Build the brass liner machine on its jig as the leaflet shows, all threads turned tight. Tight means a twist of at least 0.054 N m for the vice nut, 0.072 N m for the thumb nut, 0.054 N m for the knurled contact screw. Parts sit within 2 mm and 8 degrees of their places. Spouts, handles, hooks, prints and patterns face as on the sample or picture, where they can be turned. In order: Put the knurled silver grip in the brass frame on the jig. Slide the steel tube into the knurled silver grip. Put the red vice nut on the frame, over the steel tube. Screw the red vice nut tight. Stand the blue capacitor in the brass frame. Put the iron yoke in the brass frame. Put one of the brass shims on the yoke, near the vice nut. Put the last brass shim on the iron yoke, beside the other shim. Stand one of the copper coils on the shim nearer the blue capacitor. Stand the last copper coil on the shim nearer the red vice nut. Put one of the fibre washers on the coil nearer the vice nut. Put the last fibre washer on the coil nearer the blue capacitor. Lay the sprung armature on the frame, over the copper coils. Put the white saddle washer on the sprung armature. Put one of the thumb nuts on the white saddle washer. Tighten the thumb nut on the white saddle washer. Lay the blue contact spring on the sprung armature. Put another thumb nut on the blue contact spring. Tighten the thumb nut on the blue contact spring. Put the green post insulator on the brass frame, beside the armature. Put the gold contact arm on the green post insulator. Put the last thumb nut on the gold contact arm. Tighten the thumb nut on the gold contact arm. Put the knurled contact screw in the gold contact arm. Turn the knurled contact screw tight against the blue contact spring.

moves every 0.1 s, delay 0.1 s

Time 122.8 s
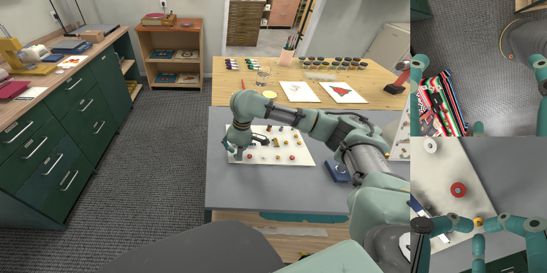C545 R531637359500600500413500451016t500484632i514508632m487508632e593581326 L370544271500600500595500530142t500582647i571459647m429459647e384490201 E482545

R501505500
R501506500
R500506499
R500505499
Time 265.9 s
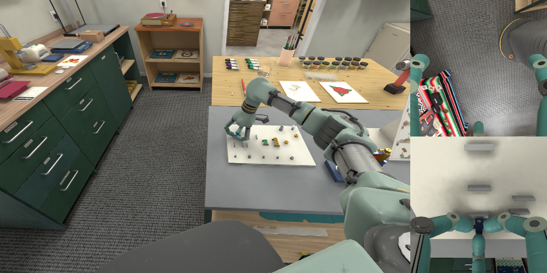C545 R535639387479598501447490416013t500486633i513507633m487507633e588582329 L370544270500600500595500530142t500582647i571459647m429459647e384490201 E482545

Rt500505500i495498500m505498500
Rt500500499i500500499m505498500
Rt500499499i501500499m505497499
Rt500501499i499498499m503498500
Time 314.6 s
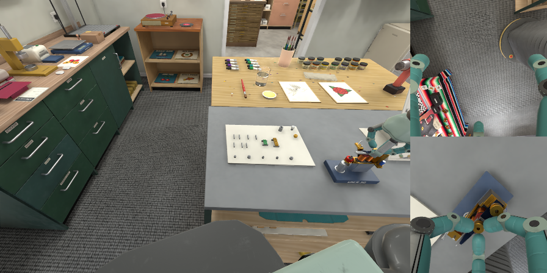C545 R638610341501599512514512402012t500486633i512507633m488507633e640549263 L370544271500600500595500530142t500582647i571459647m429459647e383490202 E482545

R500499498t500501499i498499499m501499499
Rt500503497i495497496m504498496
Rt500505496i494497495m505497495
R500499499500510501500i495497496m505498497
R500499498500531504500
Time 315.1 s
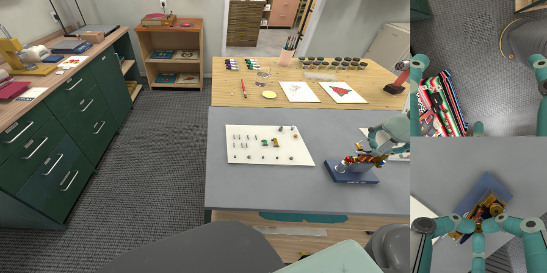C545 R638610341501599512512512401010t500487633i511507633m489506633e640549263 L370544271500600500595500530142t500582647i571459647m429459647e383490202 E482545

R500499498500551507500t500504498
R500499498501563508500t500503498i496498497m503498498
R500499498500566508500
R500499498500567508500i495497497
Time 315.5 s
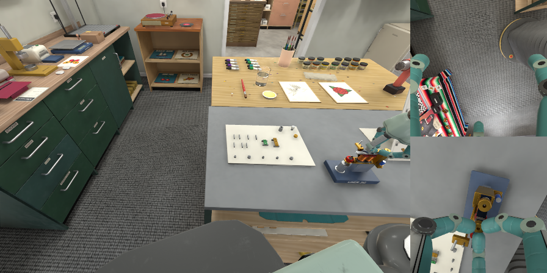C545 R638610341500599513457511411010t500487633i512506633m490506633e640547263 L370544271500600500595500530142t500582647i571459647m429459647e383490202 E482545

R500499498500567508500t500504498m504497497e499496501
R500499498500567508500
R500499498500567508500
R500499498500567509500
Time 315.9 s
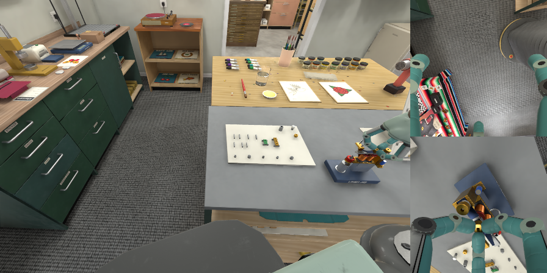C545 R638610341501599512405504469010t500487633i511506633m489506633e639544263 L370544271500600500595500530142t500582647i571459647m429459647e384490202 E482545

R499499498501567509500
R499499498501567508500
R499499498500567508500e499494501
R499499498500567509500
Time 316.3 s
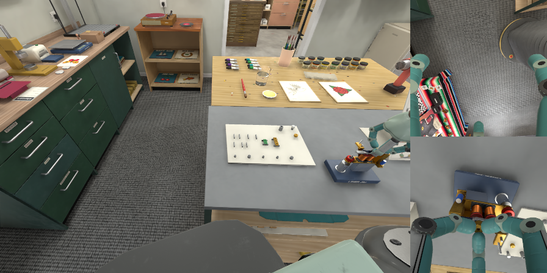C545 R638610341501599513412495547010t500487632i511507633m489507633e638540263 L370544271500600500595500530142t500582647i571459647m429459647e384490202 E482545

R499499499500567509500
R499499499501567509500
R499499499500567508500
R499499499500567508500
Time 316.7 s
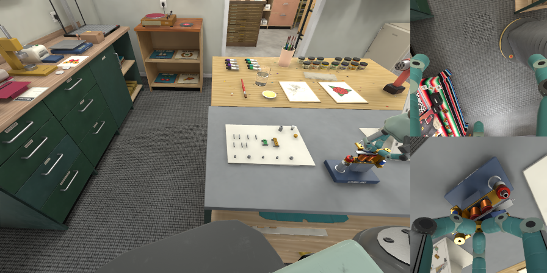C545 R638610341501599513473488596010t500487632i511506633m489507633e638538264 L370544271500600500595500530142t500582647i571459647m429459647e384490202 E482545

R499499499500567509500
R499499499501567509500e496488504
R499499499501566508500
R499499499501566508500t500502499i493499495m504494496
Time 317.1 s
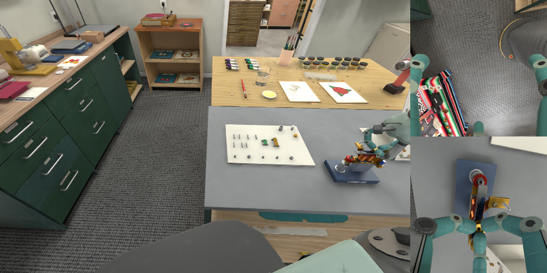C545 R638610341500599512559490580010t500487632i513504633m490508633e636531266 L370544271500600500595500530142t500582647i571459647m429459647e384490202 E482545

R499499499500567508500e495487505
R500499499501567509500
R500500499500557508500i493501496m503493496
R500500498501536505500i492502496
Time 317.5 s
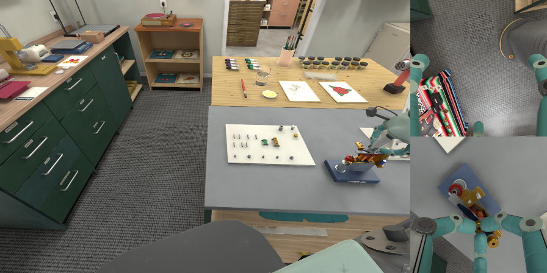C545 R638610341500599512599498515010t500487632i513503633m490509633e634526268 L370544271500600500595500530142t500582647i571459647m429459647e384490202 E482545

R500499498500516502500m503492496
R499499498
hold
hold
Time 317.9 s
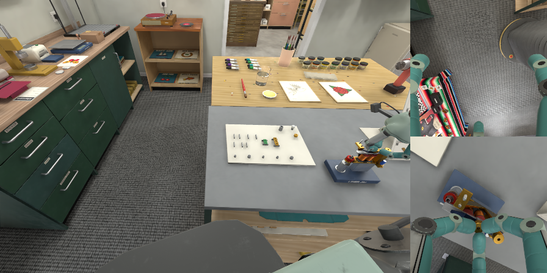C545 R638610341500599512600500501010t500487632i511506633m489507632e634525268 L370544271500600500595500530142t500582647i571459647m429459647e384490202 E482545

Rt500501500i496500498m502496498
Rt500501500i499500500m501500500
Rt500498500i501501500m499501500
Rt500497500i503501500m497502500
Rt500496500i503501500
